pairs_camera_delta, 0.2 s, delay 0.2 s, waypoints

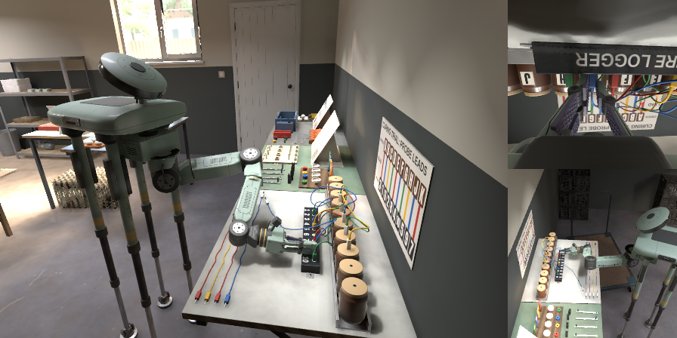R 190 259 993, 99 16 -5, 11 -36 93, 11. Base. Camera 1501, -3 -93 -38

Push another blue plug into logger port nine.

position x=+0 y=-2 z=-1 rotation rx=+0.1 ry=+0.3 rz=+0.1 grip=+9 | base forward=-1 left=+0 turn_left=+0.0
